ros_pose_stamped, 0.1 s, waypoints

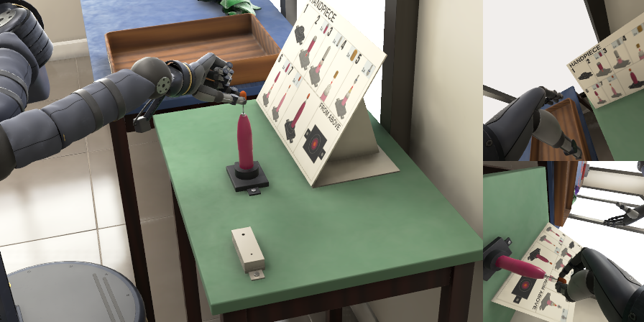R 445 -376 188, 84 -22 -49, 27 96 3, 1, tips 15 34 124, 16 57 125, 7 44 66, -10 42 60, -22 41 54. L 508 -23 334, 0 0 -100, -100 0 0, 96, tips 15 12 123, 21 -106 124, 4 -106 125, -13 -107 122, -28 -104 102. Base. Camera -37 -1609 822, 31 80 -51, 92 -39 -6
right_pose: {position: {x: 0.4454, y: -0.3756, z: 0.1876}, orientation: {x: 0.125, y: 0.855, z: -0.054, w: 0.500}}
right_gripper: {position: 0.0015}
right_thumb: {thumb_x: 0.0151, thumb_y: 0.0342, thumb_z: 0.1241}
right_index: {index_x: 0.0159, index_y: 0.0573, index_z: 0.1253}
right_middle: {middle_x: 0.0069, middle_y: 0.0440, middle_z: 0.0661}
right_ring: {ring_x: -0.0097, ring_y: 0.0416, ring_z: 0.0596}
right_little: {little_x: -0.0218, little_y: 0.0408, little_z: 0.0541}
left_pose: {position: {x: 0.5079, y: -0.0234, z: 0.3339}, orientation: {x: -0.707, y: 0.707, z: 0.000, w: 0.000}}
left_gripper: {position: 0.0960}
left_thumb: {thumb_x: 0.0151, thumb_y: 0.0120, thumb_z: 0.1231}
left_index: {index_x: 0.0211, index_y: -0.1057, index_z: 0.1242}
left_middle: {middle_x: 0.0040, middle_y: -0.1062, middle_z: 0.1253}
left_ring: {ring_x: -0.0125, ring_y: -0.1069, ring_z: 0.1216}
left_little: {little_x: -0.0281, little_y: -0.1044, little_z: 0.1022}
base: {forward: 0.0000, left: 0.0000, turn_left: 0.000}

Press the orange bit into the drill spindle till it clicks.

right_pose: {position: {x: 0.4439, y: -0.3750, z: 0.1846}, orientation: {x: 0.125, y: 0.855, z: -0.054, w: 0.500}}
right_gripper: {position: 0.0000}
right_thumb: {thumb_x: 0.0170, thumb_y: 0.0392, thumb_z: 0.1231}
right_index: {index_x: 0.0164, index_y: 0.0525, index_z: 0.1237}
right_middle: {middle_x: 0.0069, middle_y: 0.0440, middle_z: 0.0663}
right_ring: {ring_x: -0.0098, ring_y: 0.0415, ring_z: 0.0587}
right_little: {little_x: -0.0215, little_y: 0.0408, little_z: 0.0542}
left_pose: {position: {x: 0.5081, y: -0.0235, z: 0.3340}, orientation: {x: -0.707, y: 0.707, z: 0.000, w: 0.000}}
base: {forward: -0.0002, left: 0.0000, turn_left: -0.001}
